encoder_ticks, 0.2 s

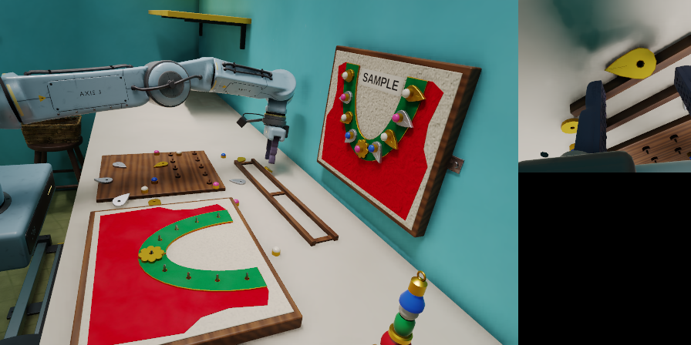R joints -14 78 -9 22 -34 110 -10, 746 124 37, -14 -17 -98, -23 -95 20, 51. Torso joints 480. Base. Camera 371 -696 385, 36 84 -41, 93 -36 8
1889,2931,1940,2302,1661,3297,1930,51,480,0,0,2048

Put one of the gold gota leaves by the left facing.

1889,2929,1941,2304,1662,3296,1932,51,480,0,0,2048
